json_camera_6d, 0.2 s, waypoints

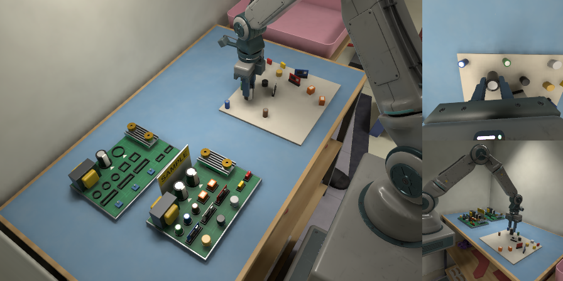R 117 -161 1083, 7 65 76, 48 -69 54, 28. Base. Camera 774, -6 -65 -76
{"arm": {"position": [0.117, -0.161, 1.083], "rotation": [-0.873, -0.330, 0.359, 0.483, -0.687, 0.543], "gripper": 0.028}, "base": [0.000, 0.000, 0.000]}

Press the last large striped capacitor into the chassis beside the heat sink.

{"arm": {"position": [0.102, -0.170, 1.060], "rotation": [-0.881, -0.318, 0.349, 0.468, -0.693, 0.549], "gripper": 0.001}, "base": [0.000, 0.000, 0.000]}
